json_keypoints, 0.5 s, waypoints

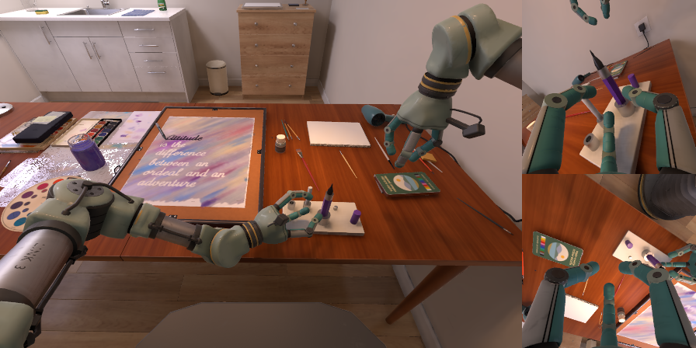R 535 -325 980, 0 0 -100, 5 100 0, 34, tips 0 -25 146, 22 13 147, -22 13 147. L 496 -126 839, 46 -89 0, -89 -46 0, 44, tips 0 30 147, 26 -15 147, -26 -15 146. Base. Head 0 42. Camera 110 -1 1310, 74 0 -67, 0 -100 0
{"right": {"points": [535.1, -325.2, 1099.6, 534.2, -351.8, 979.5, 536.7, -297.8, 979.7], "thumb": [0.0, -25.0, 146.4], "index": [21.5, 12.6, 146.8], "middle": [-21.7, 12.7, 146.7]}, "left": {"points": [441.2, -19.0, 838.6, 467.6, -140.4, 838.6, 524.8, -110.8, 838.5], "thumb": [0.0, 30.4, 146.7], "index": [25.9, -14.6, 146.7], "middle": [-26.2, -15.3, 146.4]}, "base": [0.0, 0.0, 0.000], "head": [-0.001, 0.732]}

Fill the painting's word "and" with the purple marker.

{"right": {"points": [535.2, -325.5, 1099.5, 534.3, -352.1, 979.4, 536.8, -298.0, 979.6], "thumb": [0.0, -24.6, 146.4], "index": [21.4, 12.6, 146.9], "middle": [-21.4, 13.3, 146.6]}, "left": {"points": [459.7, -55.7, 839.2, 486.1, -177.1, 839.3, 543.3, -147.6, 839.1], "thumb": [0.0, 30.6, 146.7], "index": [26.2, -14.8, 146.8], "middle": [-26.2, -15.6, 146.8]}, "base": [0.0, 0.1, 0.000]}
